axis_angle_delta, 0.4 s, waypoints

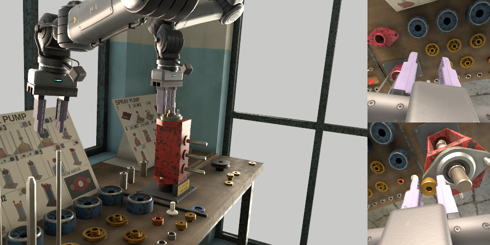R 253 -117 284, 0 0 -100, 14 -99 0, 26. L 200 275 276, 6 7 -100, -7 -99 -7, 36. Base. Camera -564 612 452, 70 -69 -18, -70 -72 7

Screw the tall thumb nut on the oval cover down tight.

right position: 0.0 0.0 0.0; rotation: 0.00 0.00 1.00 11.0; gripper: 4.1
left position: 0.0 0.0 0.0
base: 0.0 0.0 0.0
